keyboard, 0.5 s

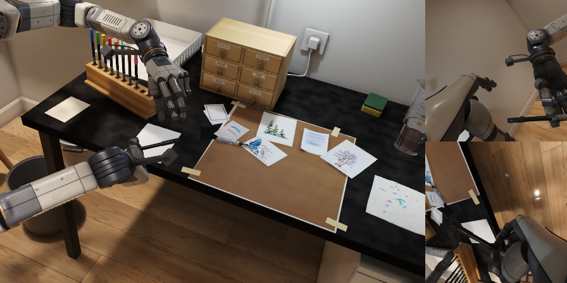R -107 595 661, -10 10 99, 24 97 -8, 0, tips 18 36 106, 19 54 108, 7 45 62, -10 42 56, -22 42 51. L -41 514 687, 28 79 -54, -35 61 71, 96, tips 16 10 123, 23 -105 124, 6 -104 125, -10 -40 66, -21 -39 59. Camera 712, 7 64 76, 99 -11 0

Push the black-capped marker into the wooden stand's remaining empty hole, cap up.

R> w8 e1 l6 L> a5 r5 w6 i2 q4 j2 x22 thumb 0 -17 1 index 0 15 1 middle 0 12 0
